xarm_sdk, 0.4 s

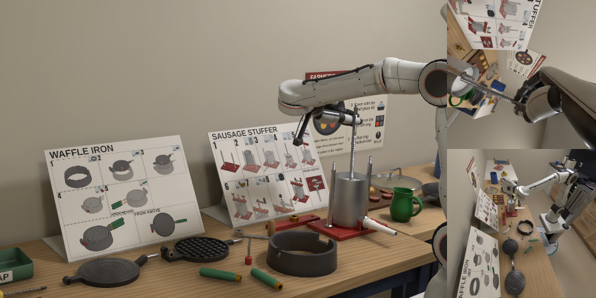R 576 -182 339, -35 -90 -26, 93 -36 0, 7, tips 22 51 176, 34 79 179, 8 78 178, -14 61 79, -31 59 72. Base. Camera -680 1251 691, 77 -59 -24, -60 -80 4
arm.set_servo_cartesian([575.8, -181.9, 338.6, -179.4, 74.7, 69.3])
arm.set_gripper_position(41)
arm.move_thumb(21.5, 50.8, 176.5)
arm.move_index(33.7, 79.1, 178.8)
arm.move_middle(8.5, 78.3, 177.6)
arm.move_ring(-14.2, 60.7, 79.1)
arm.move_little(-31.0, 59.3, 71.9)
base.move(0.0, 0.0, 0.0)

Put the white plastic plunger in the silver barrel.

arm.set_servo_cartesian([574.2, -184.3, 264.6, -179.2, 74.6, 69.5])
arm.set_gripper_position(0)
arm.move_thumb(23.6, 70.2, 170.8)
arm.move_index(31.2, 67.4, 174.5)
arm.move_middle(8.0, 70.9, 174.1)
arm.move_ring(-14.8, 60.5, 79.3)
arm.move_little(-30.4, 59.2, 72.0)
